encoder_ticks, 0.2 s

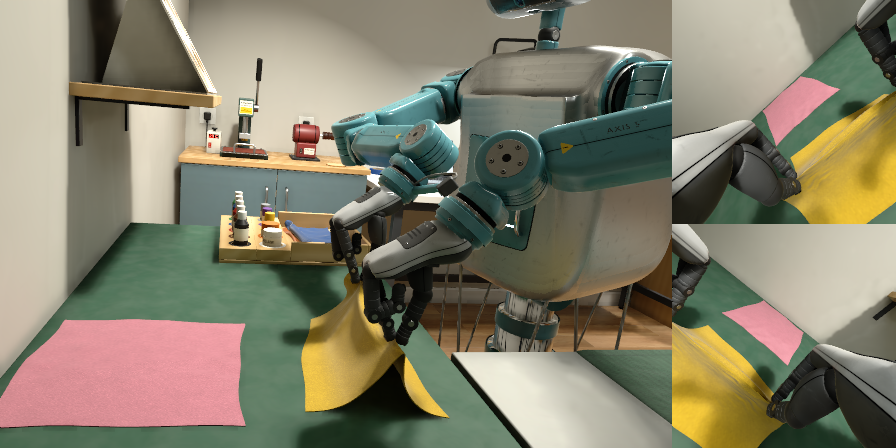R joints 76 -5 -87 89 30 -98 103, 468 106 889, 2 10 -99, 98 -22 0, 0, tips 16 31 125, 18 44 123, 6 45 62. L joints 102 67 -114 112 55 -40 51, 511 294 889, -1 -4 -100, -97 22 0, 0, tips 15 -31 125, 18 -43 123, 6 -45 63. Torso joints 287. Base. Camera 790 755 1131, -39 -89 -22, -92 38 9
2907,1988,1057,3061,2389,930,3225,0,16,31,125,18,44,123,6,45,62,3203,2811,748,3325,2673,1590,2625,0,15,-31,125,18,-43,123,6,-45,63,287,0,0,2048

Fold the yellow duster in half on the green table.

2950,1986,1053,3079,2435,914,3242,0,17,54,117,21,29,115,6,45,63,3235,2825,755,3344,2713,1562,2599,0,17,-53,117,21,-28,115,6,-45,63,287,0,0,2048
